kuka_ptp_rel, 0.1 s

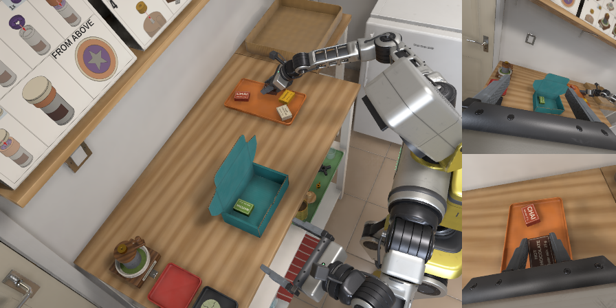R joints 80 58 -90 78 -114 38 30, 643 -374 70, 71 3 -70, 5 -100 0, 41. L joints -1 59 78 137 -79 89 22, 294 363 393, 93 -30 -22, -27 -95 16, 110. Torso joints 427. Base. Camera 134 677 1203, 36 -49 -79, -90 -40 -16

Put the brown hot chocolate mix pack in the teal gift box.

R: PTP_REL {A1 0.15, A2 0.31, A3 0.28, A4 5.06, A5 -4.19, A6 3.48, A7 5.72}
R: GRIP(36.2)
L: PTP_REL {A1 0.02, A2 -0.02, A3 0.05, A4 0.01, A5 0.04, A6 0.04, A7 0.00}
